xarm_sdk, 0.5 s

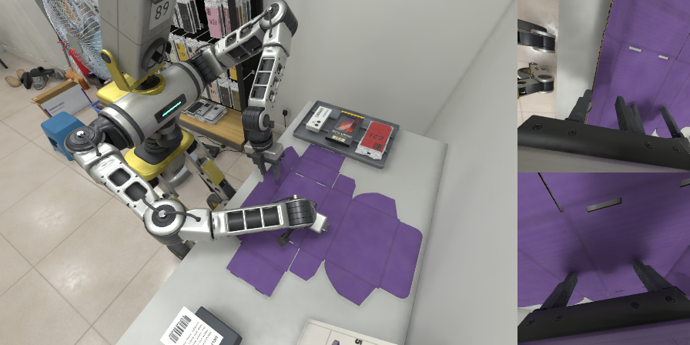R 566 20 18, 0 49 -87, -100 0 0, 100. L 398 71 74, 21 0 -98, 98 1 21, 43. Base. Camera 655 -351 702, -36 51 -78, 84 54 -4
right.set_servo_cartesian([565.9, 20.2, 18.1, -179.7, 29.3, -89.7])
right.set_gripper_position(773)
left.set_servo_cartesian([397.6, 71.3, 73.8, 168.1, 0.0, 90.4])
left.set_gripper_position(334)
base.move(0.0, 0.0, 0.0)

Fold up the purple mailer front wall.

right.set_servo_cartesian([564.7, 20.7, 1.1, -180.1, 27.9, -89.4])
right.set_gripper_position(788)
left.set_servo_cartesian([475.9, 81.1, 70.2, 166.1, 7.4, 90.6])
left.set_gripper_position(295)
base.move(0.4, -0.2, -0.1)
